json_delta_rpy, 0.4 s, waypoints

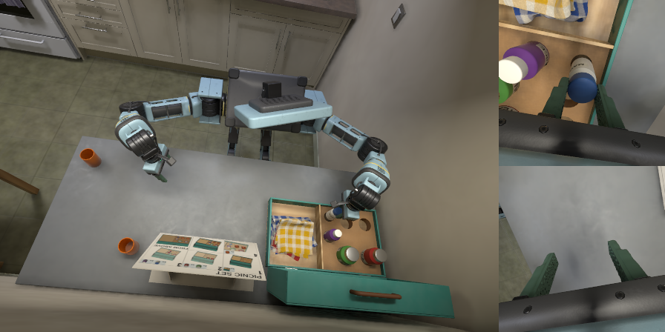R 460 -388 184, 3 24 -97, 99 -16 -1, 72. L 578 345 143, -1 1 -100, -99 10 1, 37. Base. Camera 858 -172 1111, -43 11 -90, -2 99 13

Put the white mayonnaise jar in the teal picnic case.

{"right": {"position": {"x": -0.1, "y": -0.1, "z": 0.1}}, "left": {"position": {"x": 0.6, "y": 0.4, "z": -6.7}, "rotation": {"roll": -0.1, "pitch": -0.4, "yaw": 0.5}, "grip": 0.30}, "base": {"forward": 0.0, "left": -0.2, "turn_left": 0.0}}
